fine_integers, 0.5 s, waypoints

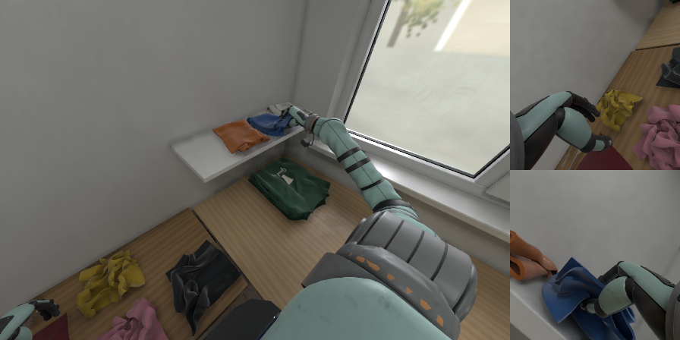R 477 -540 1244, 79 3 -61, 61 2 80, 6, tips 15 24 105, 19 42 106, 4 42 105. L 377 234 1052, 0 0 -100, -98 21 0, 36, tips 13 -15 105, 18 -64 105, 3 -64 105. Base. Head -40 40. Camera 64 -56 1532, 58 -49 -65, -64 -76 1
47678,-53957,124433,16466,17062,8503,564,1540,2387,10530,1853,4224,10555,438,4197,10488,37701,23447,105185,-19680,24451,-5,3616,1271,-1528,10473,1779,-6401,10519,334,-6408,10517,0,0,0,-7000,7000

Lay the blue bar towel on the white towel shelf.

48837,-53869,123989,16609,17206,8322,0,1450,4861,9653,1622,2660,9792,426,3562,10135,37682,23444,105193,-19677,24444,-16,3617,1270,-1490,10475,1780,-6402,10517,337,-6410,10514,-7,1,0,-6982,7000
